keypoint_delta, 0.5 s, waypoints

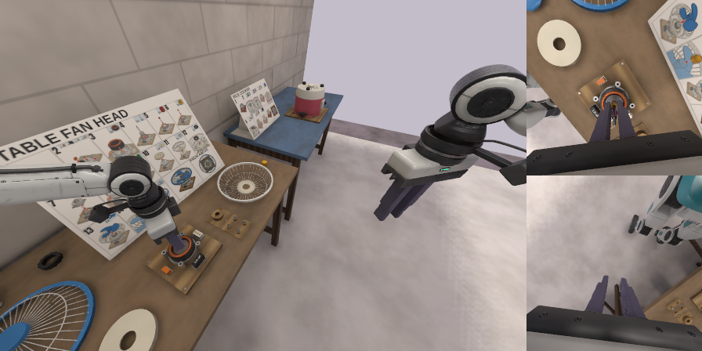R 288 338 238, 0 100 0, -98 0 -21, 28. L -244 481 237, 0 100 0, -59 0 81, 14. Base. Camera 566, 0 68 73, 100 0 0

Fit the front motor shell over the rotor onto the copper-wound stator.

R500500500 L500475500491500512509500488
